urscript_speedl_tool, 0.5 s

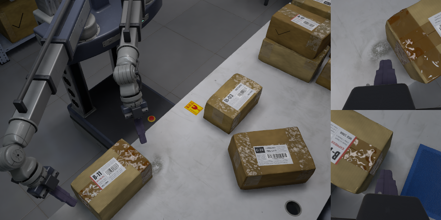R -286 880 345, 49 86 -15, -30 0 -95, 0. L -82 880 567, 20 86 -47, -92 0 -39, 0. Camera 991, 0 78 62, 100 0 0

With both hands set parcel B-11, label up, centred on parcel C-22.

speedl(in_tool([-0.031, 0.000, 0.050, 0.00, 0.01, 0.00]), a=5) # right
rq_move(254) # right
speedl(in_tool([-0.031, 0.000, 0.049, 0.00, 0.02, 0.00]), a=5) # left
rq_move(255) # left
